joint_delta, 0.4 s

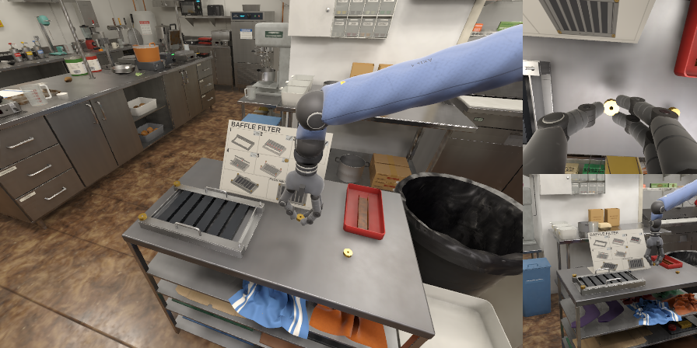R joints 119 41 -124 122 -67 12 -76, 644 -223 89, -1 0 -100, -46 -89 0, 15, tips 0 -21 176, 15 19 178, -15 15 177. Torso joints 652. Head -9 35. Camera 143 -19 634, 80 -12 -58, -15 -99 0

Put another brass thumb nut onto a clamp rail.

R496417485417539530047485t500508497i500491497m500495498
